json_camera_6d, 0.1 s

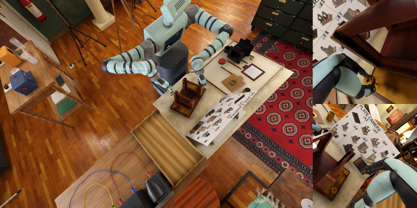R 65 -94 903, 20 40 89, 75 52 -40, 81, tips 13 -10 103, 18 89 104, 3 90 105. L 344 -136 1071, 20 40 89, -43 -78 45, 9, tips 13 -26 104, 13 -57 105, 6 -38 53. Base. Camera 1037, -20 -40 -89
{"right": {"position": [0.065, -0.094, 0.903], "rotation": [0.630, -0.752, 0.196, 0.751, 0.524, -0.403], "gripper": 0.081, "thumb": [0.013, -0.010, 0.103], "index": [0.018, 0.089, 0.104], "middle": [0.003, 0.090, 0.105]}, "left": {"position": [0.344, -0.136, 1.071], "rotation": [-0.880, 0.474, -0.018, -0.431, -0.784, 0.447], "gripper": 0.009, "thumb": [0.013, -0.026, 0.104], "index": [0.013, -0.057, 0.105], "middle": [0.006, -0.038, 0.053]}, "base": [0.000, 0.000, 0.000]}

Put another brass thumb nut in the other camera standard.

{"right": {"position": [0.065, -0.094, 0.903], "rotation": [0.630, -0.752, 0.195, 0.750, 0.523, -0.404], "gripper": 0.081, "thumb": [0.013, -0.010, 0.103], "index": [0.018, 0.089, 0.104], "middle": [0.003, 0.090, 0.105]}, "left": {"position": [0.345, -0.135, 1.074], "rotation": [-0.880, 0.475, -0.018, -0.432, -0.784, 0.447], "gripper": 0.000, "thumb": [0.014, -0.038, 0.100], "index": [0.015, -0.043, 0.101], "middle": [0.005, -0.038, 0.053]}, "base": [0.000, 0.000, 0.000]}
